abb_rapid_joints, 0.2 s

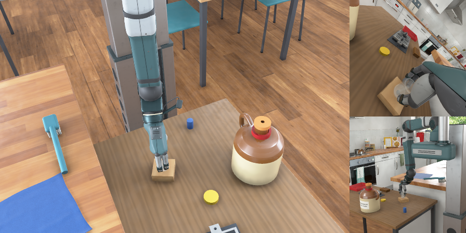R joints 21 85 102 -45 0, 480 -142 845, 0 0 -100, 94 -35 0, 31, tips 15 22 124, 24 68 125, 7 68 125. Torso joints 936. Camera 1121 -338 1681, -67 26 -69, 41 91 -5
MoveAbsJ [20.6,85.3,102.5,-44.7,-0.3], vmax, fine, tool0;
g_MoveTo 30.6;
Set_thumb [15.1,22.3,124.2];
Set_index [24.4,68.2,125.0];
Set_middle [6.7,67.6,125.2];
Set_torso [935.7];

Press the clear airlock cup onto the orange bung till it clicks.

MoveAbsJ [20.1,80.5,107.1,-44.4,0.1], vmax, fine, tool0;
g_MoveTo 15.8;
Set_thumb [16.1,38.4,120.2];
Set_index [23.1,60.0,123.1];
Set_middle [6.5,60.2,122.9];
